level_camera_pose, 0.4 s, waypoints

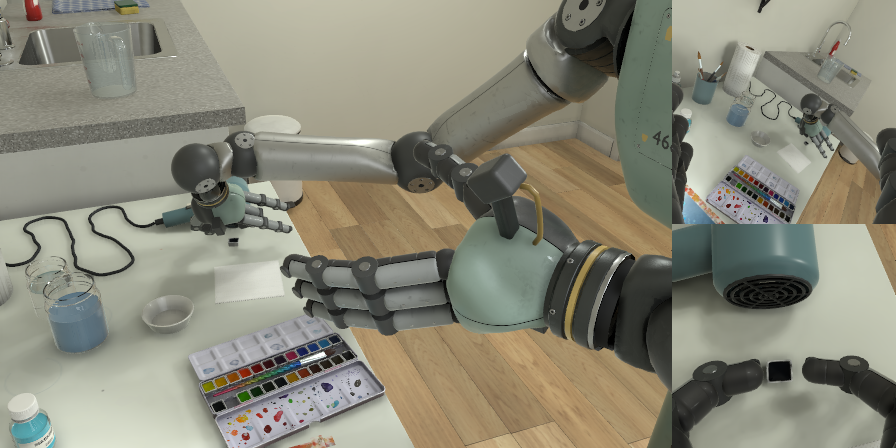R -195 598 1001, 9 81 58, 99 -14 5, 23, tips 0 -22 128, 23 102 130, 0 19 130, -23 102 130. L 29 230 398, -73 7 68, 61 -37 70, 126, tips 0 76 145, 23 -74 147, 0 -74 147, -23 -74 147. Camera 630, 0 51 86, 100 0 0
R451649500509581558599486505023t500500500i500500500m500500500r500500500 L507557350427507568561463570126t500500500i500500500m500500500r500500500

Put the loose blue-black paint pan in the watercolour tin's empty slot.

R451657500510581558599485503023t500501500i500501500m500501501r500501499
